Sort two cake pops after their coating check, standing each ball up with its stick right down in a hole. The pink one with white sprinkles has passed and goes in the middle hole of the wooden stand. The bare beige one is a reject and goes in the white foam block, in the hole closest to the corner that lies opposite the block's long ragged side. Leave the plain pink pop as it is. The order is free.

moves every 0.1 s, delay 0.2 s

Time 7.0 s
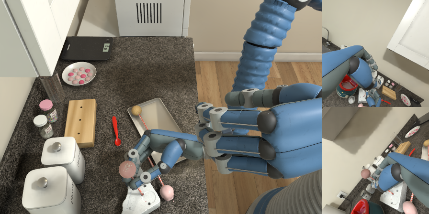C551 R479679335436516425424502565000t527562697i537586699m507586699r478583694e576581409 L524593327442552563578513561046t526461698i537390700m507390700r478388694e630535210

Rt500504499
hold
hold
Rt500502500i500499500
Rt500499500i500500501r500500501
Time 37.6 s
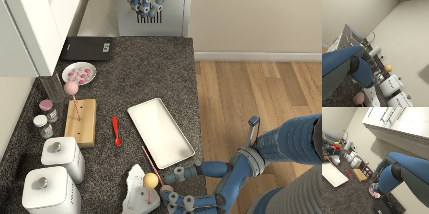C551 R487646488464586465438450440026t526549698i537601700m507601699r478601694e587557462 L506677328402517508509510599028t526452698i537398700m508398700r478397694e573584305

L526467496496509480500
L523465496496509480500
L520463497496509480500
L518464498496509481500
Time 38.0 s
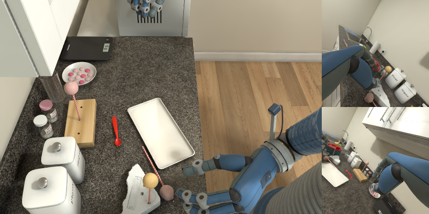C551 R487646488464586465438450440026t526549698i537601700m507601699r478601694e587558462 L516669327410541517523511597044t526460698i537390700m507390700r478389694e578560297

L516467499496509483500
L513474499497507486500
L509481499498505490500
L505489499499503495500
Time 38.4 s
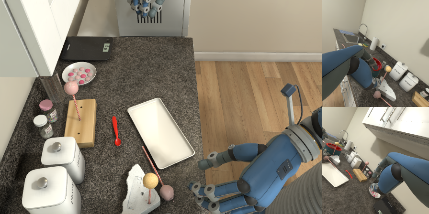C551 R487646487464586465438450440026t526549698i537601700m507601699r478601694e587558462 L524659327425562524536508593045t526461698i537390700m508390700r478389694e589538282

hold
hold
hold
L502498499
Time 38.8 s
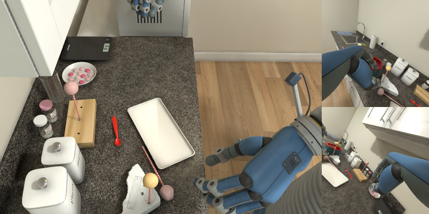C551 R487646488464586465438450440026t526549698i537601700m507601699r478601694e587558462 L526654327432569526541506591045t526461698i537390700m508390700r478389694e595531275

hold
hold
hold
hold
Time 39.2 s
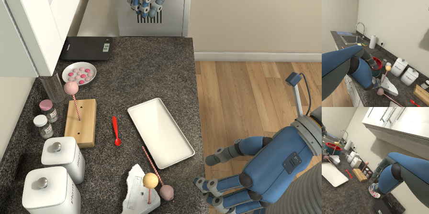C551 R487646488464586465438450440026t526549698i537601700m507601699r478601694e587558462 L526654327432568526541507591045t526461698i537390700m508390700r478389694e595531275

L502498499
hold
L502498499
hold
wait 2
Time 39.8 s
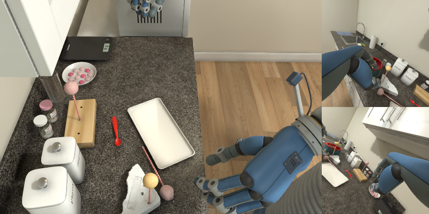C551 R487646488464586465438450440026t526549698i537601700m507601699r478601694e587558462 L526654327432568526541507591045t526461698i537390700m508390700r478389694e595531275

hold
hold
hold
hold
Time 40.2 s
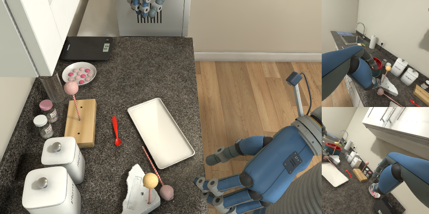C551 R487646488464586465438450440026t526549698i537601700m507601699r478601694e587558462 L526654327432568526541507591045t526461698i537390700m508390700r478389694e595531275

hold
hold
hold
hold
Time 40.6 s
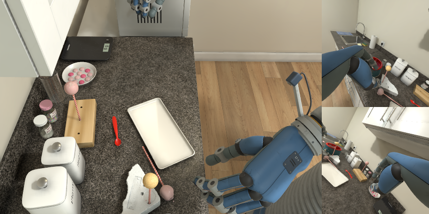C551 R487646488464586465438450440026t526549698i537601700m507601699r478601694e587558462 L526654327432568526541507591045t526461698i537390700m508390700r478389694e595531275

done
